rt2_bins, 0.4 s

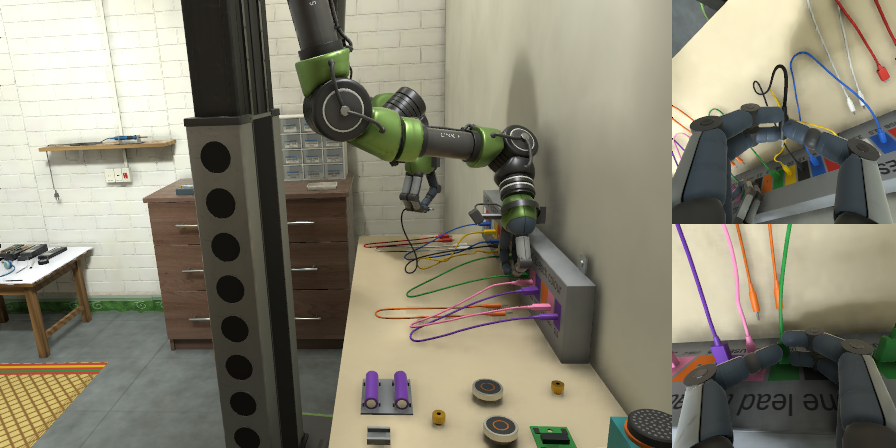R 446 -136 858, -1 -6 -100, -12 99 -6, 2, tips 0 -10 125, 12 7 131, -12 11 130. L 270 73 927, 1 -4 -100, 51 86 -3, 0, tips 0 7 125, 12 -9 130, -12 -10 130. Base. Camera 320 -1067 1225, -21 94 -27, 98 20 -5

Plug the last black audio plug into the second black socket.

0 128 128 128 128 128 128 225 128 109 142 128 149 138 128 145 137 128 128 128 128 128 128 255 128 128 128 128 128 128 128 128 128 128 128 128
